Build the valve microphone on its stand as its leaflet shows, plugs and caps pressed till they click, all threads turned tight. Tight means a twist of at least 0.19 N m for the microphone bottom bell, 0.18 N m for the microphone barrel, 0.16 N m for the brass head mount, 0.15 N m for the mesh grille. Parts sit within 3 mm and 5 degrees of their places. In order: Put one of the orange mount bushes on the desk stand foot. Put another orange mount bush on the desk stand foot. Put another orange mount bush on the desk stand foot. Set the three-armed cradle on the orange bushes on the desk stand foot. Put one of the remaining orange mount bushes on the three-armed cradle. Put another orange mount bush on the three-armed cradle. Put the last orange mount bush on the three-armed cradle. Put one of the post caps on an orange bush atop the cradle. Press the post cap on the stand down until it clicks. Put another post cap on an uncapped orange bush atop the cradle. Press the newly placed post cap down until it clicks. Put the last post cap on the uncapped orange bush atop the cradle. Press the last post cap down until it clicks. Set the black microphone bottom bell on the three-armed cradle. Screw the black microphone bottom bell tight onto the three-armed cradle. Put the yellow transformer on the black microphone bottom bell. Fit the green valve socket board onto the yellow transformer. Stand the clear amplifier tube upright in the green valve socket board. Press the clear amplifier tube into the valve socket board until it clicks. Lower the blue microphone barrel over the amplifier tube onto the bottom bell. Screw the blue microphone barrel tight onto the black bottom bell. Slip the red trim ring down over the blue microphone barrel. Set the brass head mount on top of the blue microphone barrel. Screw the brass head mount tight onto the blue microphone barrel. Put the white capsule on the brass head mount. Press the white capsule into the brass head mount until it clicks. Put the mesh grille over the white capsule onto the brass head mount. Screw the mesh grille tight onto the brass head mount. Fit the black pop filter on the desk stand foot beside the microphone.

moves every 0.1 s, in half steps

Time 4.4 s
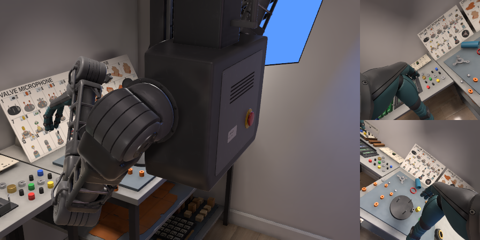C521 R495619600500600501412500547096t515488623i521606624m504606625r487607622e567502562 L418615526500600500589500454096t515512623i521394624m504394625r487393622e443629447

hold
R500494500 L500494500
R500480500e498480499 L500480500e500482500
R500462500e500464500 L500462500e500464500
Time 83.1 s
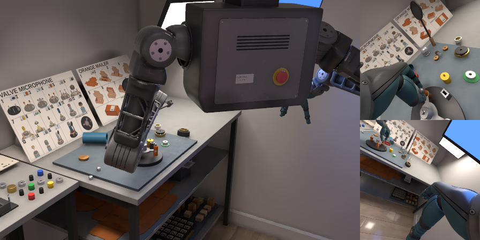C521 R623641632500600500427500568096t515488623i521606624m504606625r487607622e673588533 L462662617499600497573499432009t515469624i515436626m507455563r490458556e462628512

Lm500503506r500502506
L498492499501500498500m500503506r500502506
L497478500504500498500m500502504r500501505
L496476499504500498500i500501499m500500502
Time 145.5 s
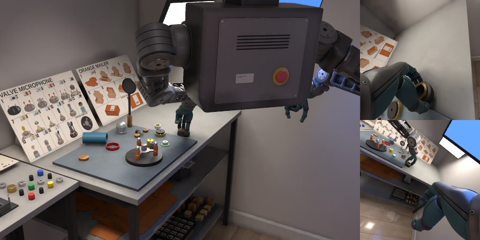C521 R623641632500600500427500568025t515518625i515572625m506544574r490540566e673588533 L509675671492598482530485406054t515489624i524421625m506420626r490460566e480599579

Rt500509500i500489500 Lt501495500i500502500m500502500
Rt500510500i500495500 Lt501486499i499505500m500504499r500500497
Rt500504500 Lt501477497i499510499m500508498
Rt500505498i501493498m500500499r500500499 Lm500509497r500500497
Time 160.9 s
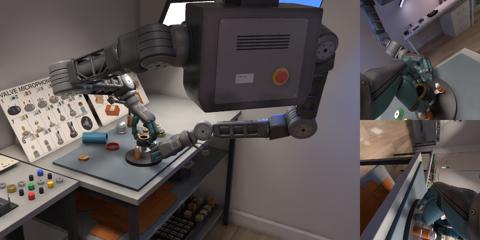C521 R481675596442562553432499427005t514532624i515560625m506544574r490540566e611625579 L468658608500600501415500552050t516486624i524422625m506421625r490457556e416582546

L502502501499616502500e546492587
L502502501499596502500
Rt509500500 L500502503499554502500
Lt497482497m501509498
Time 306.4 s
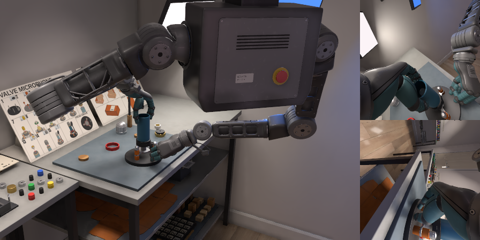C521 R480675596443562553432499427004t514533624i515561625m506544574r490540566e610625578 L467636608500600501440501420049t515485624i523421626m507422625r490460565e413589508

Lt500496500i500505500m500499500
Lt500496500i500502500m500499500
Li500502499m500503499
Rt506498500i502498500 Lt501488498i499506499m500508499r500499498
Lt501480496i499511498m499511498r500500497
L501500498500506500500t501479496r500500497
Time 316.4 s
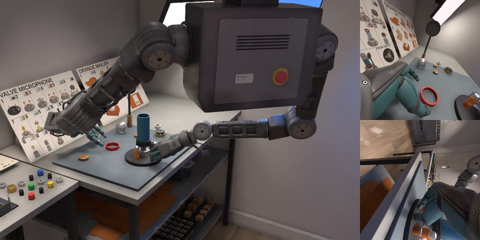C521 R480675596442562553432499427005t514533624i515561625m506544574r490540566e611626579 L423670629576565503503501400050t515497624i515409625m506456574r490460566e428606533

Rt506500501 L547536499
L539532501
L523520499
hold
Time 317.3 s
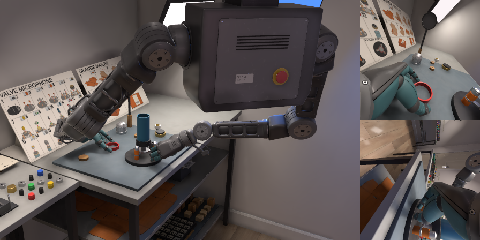C521 R480675596443562553431499427004t514533624i515561625m506544574r490540566e611626578 L431677629577564503503501400043t516493624i515414625m506456574r490460566e432609533

Ri502498500 Lt499495500i500506500
Lt499495500i500506500
Li500505500
Lt499501500i500501500
Lt500496500i501504500
Lt500491500i501509500m500500497r500500497
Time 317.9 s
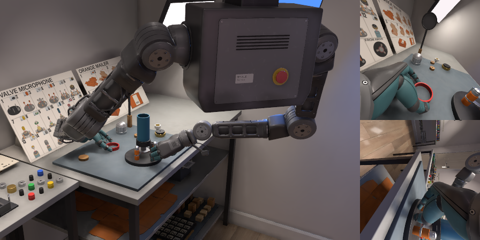C521 R480675596442562553432499427005t514532624i516560625m506544574r490540566e610626579 L431676629576564503503501400037t515489624i515419625m506456574r490460566e432609533

Ri502500500 Lt500488499i501512499
Ri501500500 L501488498m500500497r500500497
Rt506500501 L503464500500504500500t500487499i501512499m500500497r500500497
L502432501500512500500t501487499m500500497
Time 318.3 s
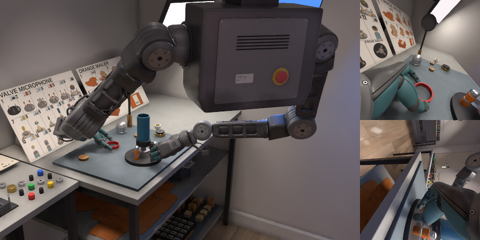C521 R480675596442562553432499427005t514533624i515561625m506544574r490540566e610626579 L431673629576564503503501400035t515488624i515421625m506456570r490460562e430609531

L502406501500522500500m500500497r500500497e465466497
L500390503500530500500i501512498m500500497r500499497e463458510
L500384503498534499500e466456523
Rt506499500 L506384502500534497500m500500497r500499498e473460527
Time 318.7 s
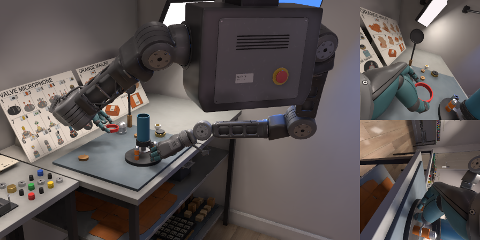C521 R480675596443562553431499427004t514533625i515561625m506544574r490540566e611626578 L431652629575565488484501401035t515488624i515421625m506456566r490459558e424601532

L508384499500534497500e477460528
L527396490500534500500m500499498r500499498e481468516
L552412476500534500500e484478498
L578438460498534499500
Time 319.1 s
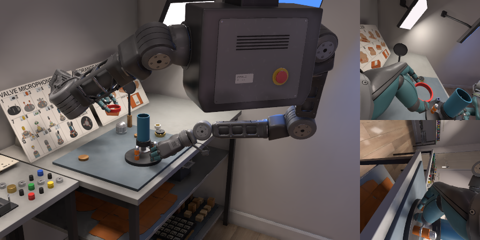C521 R480675596443562553432499427004t514533624i515561625m506544574r490540566e611626578 L436631627570565471461501408035t515488624i515421625m506455564r490458556e419595535

L592466450498534499500
L602488447498532499500
L606498445498532499500
L595504450500530497500
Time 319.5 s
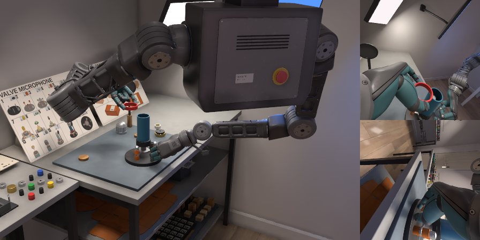C521 R480675596442562553432499427005t514533624i515561625m506544574r490540566e610625579 L455626616561565455441500419035t515488624i515421625m506455564r490458556e419596530

L575512460500526497500
L549514473500516500500
L524508487500508500500
L506504495
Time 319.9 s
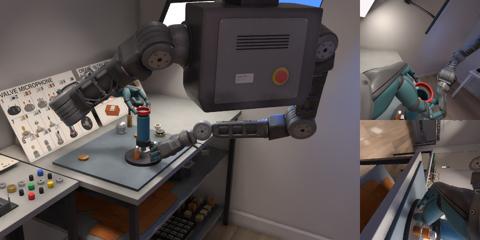C521 R480675596442562553432499427004t514533624i515561625m506544574r490540566e610625579 L466628609555565447431500428035t515488624i515421625m506455564r490458556e421598529

L501502498
Ri502499501
hold
hold
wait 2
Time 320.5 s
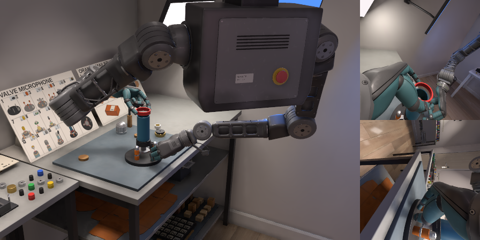C521 R480674596442562553432499427005t514532624i516560626m506544574r490540566e611625579 L466628609555565447431500428035t515488624i515421625m506455564r490458556e421599529

Ri501501500 L503510500498500499500
L503518500
L503524500
L501526498
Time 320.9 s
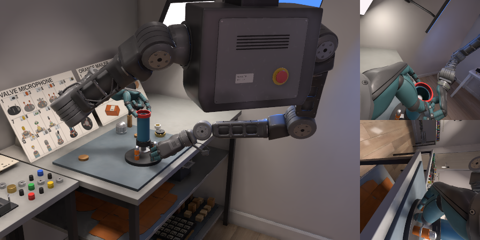C521 R480675596442562553432499427004t514533624i515560626m506544574r490540566e610625579 L466632610556564447431500428035t515488624i515421625m506455564r490458556e422599530

Rt506500500 L501540498
L501556498
Ri501501500 L502564497
L502564497
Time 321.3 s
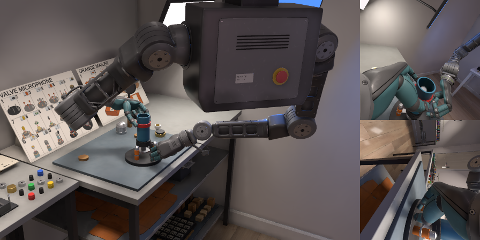C521 R480675596442562553432499427005t514533624i515561625m506544574r490540566e611625579 L466643609556564447431500428035t515488624i515421625m506455564r490458556e424602530

Rt506501501 L503564500
L501564498e513510512
L501552498e510508510
L501538498
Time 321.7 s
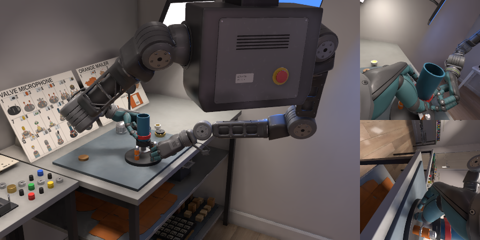C521 R481675596443562553431499427004t514534625i515562625m506544574r490540566e611625579 L466654610556564447431500428035t515488624i515421625m506455564r490458556e427605532

Rt506499500 L501520498
L501508498
hold
Rt506499500i502499500
Lt501490499i500509499m500500499r500499500
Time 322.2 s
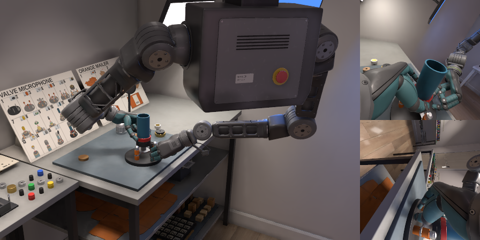C521 R480675596443562553432499427004t514533624i515561625m506544574r490540566e611626578 L466656610556564447431500428035t515488624i515421625m506455564r490458556e428606533

Lt500497500i500503500m500500499r500499500
Lt500501500i500499500m500500501r500501500
Lt500503500i501497500m500500501r500501500
Lt500505500i500495500
Lt500507500i500492500m500501504r500501504
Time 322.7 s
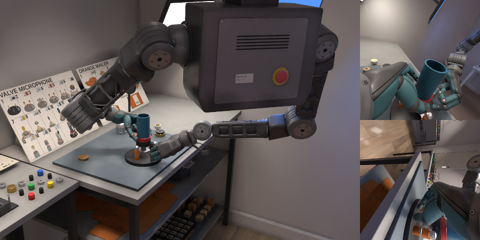C521 R480675596442562553432499427005t514533624i515561625m506544574r490540566e610625579 L466656610556564447431500428040t515491624i515417625m506455564r490458556e428606533

Lt500504500i500494500m500500506r500501505
Lt500501500m500500506r500500507
L499500502m500500506r500501506
L485496514m500501504
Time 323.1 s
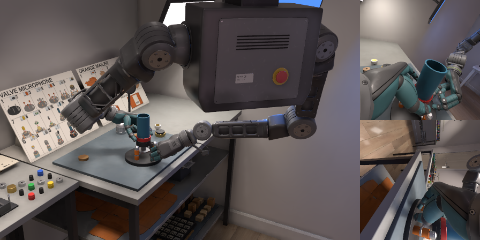C521 R480675596442562553432499427005t514533624i515561625m506544574r490540566e610625579 L466656610556564447431500428047t515495624i515412625m506456571r490459563e428606533

Rt506499501 L471488526m500501503r500501502
L468480531r500500501
L473474527
L485482514
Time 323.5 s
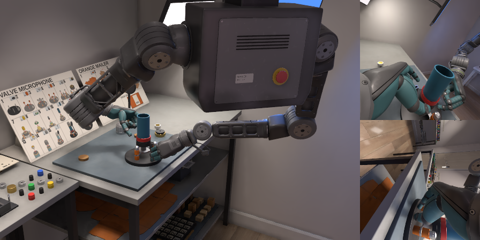C521 R480675596443562553431499427004t514533624i515561625m506544574r490540566e611626578 L460652616556564447431500428046t515495624i515412625m506457574r490460566e428603539

L495492504
hold
hold
L501502498
Ri502498501 Lt500502500i501497500m500500504
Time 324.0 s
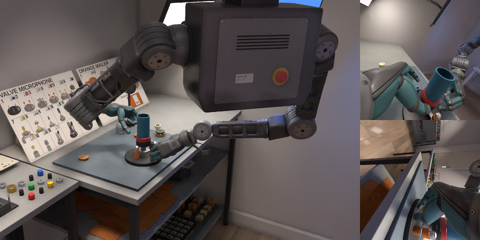C521 R480675596443562553431499427004t514533624i515561625m506544574r490540566e611626578 L459651616556564447431500428046t515495624i515411625m506457574r490460566e428603540

Ri501498501 Lt500507500i504492500m499496522
Lt500513500i506486500m498473543
Lt500514499i506490500m499448544
Ri501500500 Lt500510498i505492499m501445526
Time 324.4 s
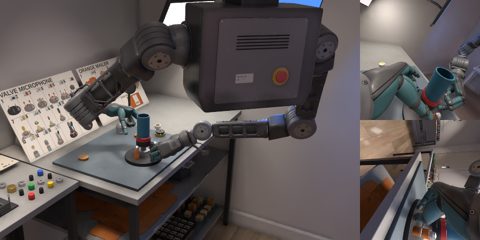C521 R480674596442562553432499427004t514532625i515559626m506544574r490540566e611625579 L459651616556564447431500428086t515509624i522398625m504419624r490460566e428603540

Ri501501500 Lm502464507
Lm501484499
Ri501501500
Rt505499500
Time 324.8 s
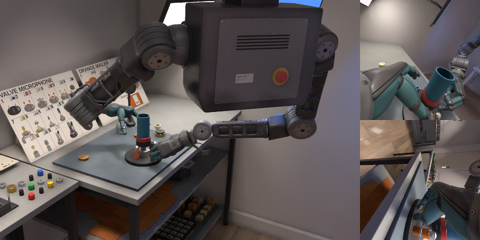C521 R480675596442562553432499427004t514533624i515560626m506544574r490540566e611625579 L459651616556564447431500428096t515512623i523396625m506394625r490460566e428603540

hold
Ri501501500
Ri501501499
hold
Lt500498501i500501501m500502501
L505504506502502504500t500483501i500512500m500513500
L513506519507504507500
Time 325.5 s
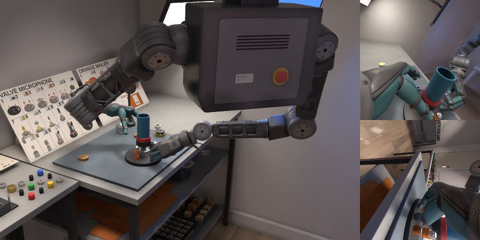C521 R480675596443562553431499427004t514533624i515562625m506544574r490540566e610626578 L460651617554565447430500428087t515505624i523404626m506402625r490460566e428603540

L524510539514506515500t500488501i500511500m500511500
Ri502499501 L530516554522508521500t500495500
L536520563527510524500t500500498i500504500m500505500
Ri502498501 L537522566527510524500t500499498m500504500
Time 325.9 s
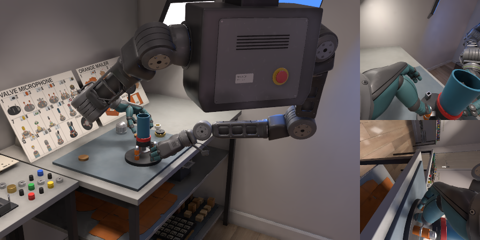C521 R480675596443562553431499427005t514533624i515561625m506544574r490540566e610626578 L465655629541580455426500433070t515496625i523412625m506411625r490460566e432603547

Ri501499501 L538520564527510524500t500502500i500503500m500504500
L537520566529510525500t500495500i500504500m500505499r500500498
Rt506499500 L538522564530510524500t500497500i500501500m500501500r500500501
L538522564530510524500t500492500i500502500m500502500r500500499
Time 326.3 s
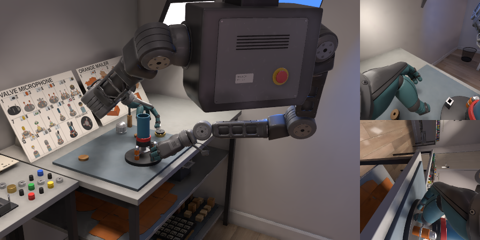C521 R480675596442562553432499427005t514532624i516560626m506544574r490540566e610625579 L472660643524593470421500438063t515492625i523415625m506414625r490460565e438602556

L538522564531510522500t500501500i500498500m501498501r500500501
Ri501501500 L538522564531510522500
L536522563529510521500m500498500
L536522560529510521500
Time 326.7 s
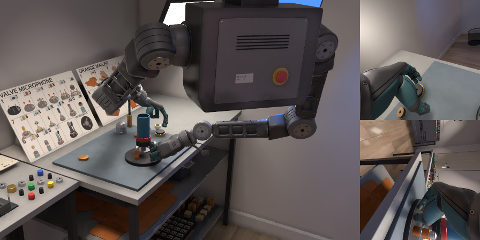C521 R480675596442562553432499427005t514532624i515560625m506544574r490540566e610625579 L479664657507599489417500444065t515493625i523413625m506413625r490460566e445602563

Rt505500501i501501500 L528518550526508516500
Rt506500501 L522514535517506510500
L512508518511502505500
hold
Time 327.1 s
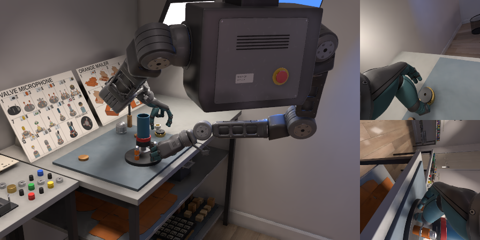C521 R480675596443562553432499427004t514534624i515562625m506544574r490540566e611625579 L482666664500600501415500447066t515493625i523413625m506413625r490460566e450601567

L501502498502500501500
hold
hold
hold
L501520498497500500500
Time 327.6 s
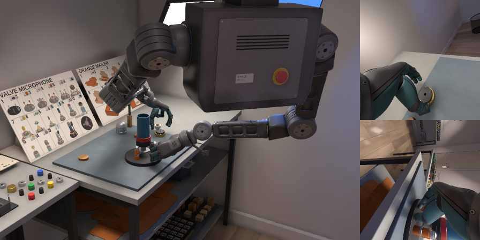C521 R480675596443562553431499427004t514533624i515561625m506544574r490540566e611626578 L482667664500600501415500447066t515493625i523413625m506413625r490460566e450601567

L500538500
L501544498497500500500
L501536498
Ri502499500 L501522498
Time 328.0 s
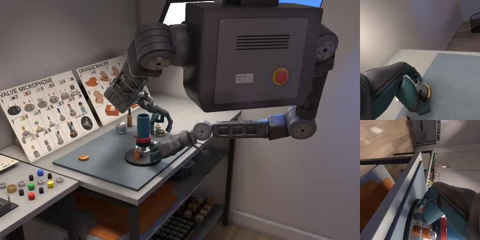C521 R480675596443562553431499427004t514533624i515561625m506544574r490540566e610626578 L482674664500600499415499447066t515493625i523413625m506413625r490460566e454602569

L501510498
Rt506498500
hold
Rt506498501 Lt500496500i500505500m500505500
hold
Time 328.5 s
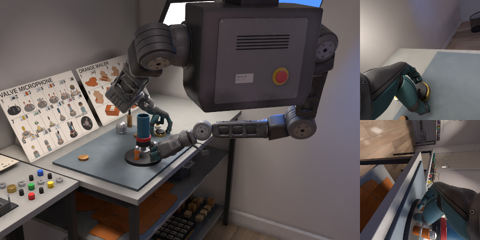C521 R480675596443562553432499427005t514533624i516561625m506544574r490540566e610626578 L482675664499600499415499447061t515491625i523416625m506415625r490460566e455602569

Lt500496500i500505500m500505500
Lt500496500i500505500m500505500
Lt500496500i500505500m500505500
Ri502498501 Lt500496500i500505500m500505500
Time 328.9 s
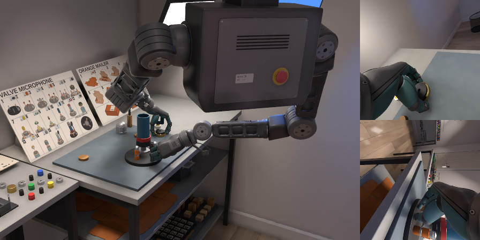C521 R480675596443562553431499427004t514533624i515561625m506544574r490540566e611626578 L482675664499600499415499447050t515487625i523422625m506422625r490460566e455602569

Lt500496500i500505500m500505500
Lt500496500i500505500m500505500
Ri501500500 Lt500496500i500505500m500505500
Li500501500m500502500
Lt501487498i500504499m500504498r500500498
